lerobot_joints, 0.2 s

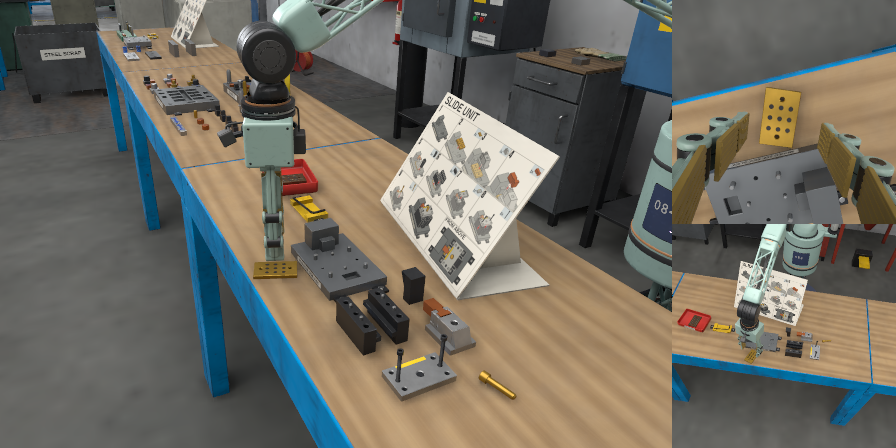R joints 11 62 61 -1 57 11, 1019 -205 77, -1 -1 -100, -37 -93 2, 84. Torso joints 165. Camera 1316 643 580, -40 -79 -47, -90 44 1
{"j1.pos": 11.4, "j2.pos": 62.2, "j3.pos": 61.2, "j4.pos": -1.1, "j5.pos": 57.0, "j6.pos": 10.7, "grip.pos": 48, "t1.pos": 165.2}

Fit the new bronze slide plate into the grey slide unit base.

{"j1.pos": 11.5, "j2.pos": 62.8, "j3.pos": 61.7, "j4.pos": 0.1, "j5.pos": 55.5, "j6.pos": 10.3, "grip.pos": 48, "t1.pos": 165.2}
